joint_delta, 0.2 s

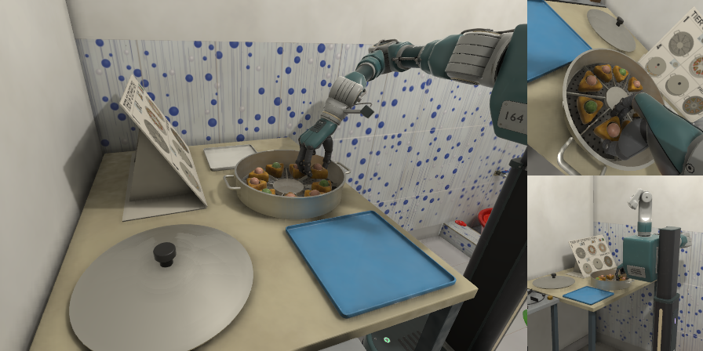R joints 103 101 -123 134 -125 50 -143, 364 -315 848, -10 0 -100, 99 12 -10, 43, tips 15 17 124, 24 76 125, 6 76 125, -10 41 60, -22 40 55. Torso joints 651. Base. Camera 787 320 1194, -34 -83 -45, -93 37 3

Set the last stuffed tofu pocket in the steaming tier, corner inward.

R497498497499493496505485t501503499i500499500m500498500r500500500l500499501 B500500500
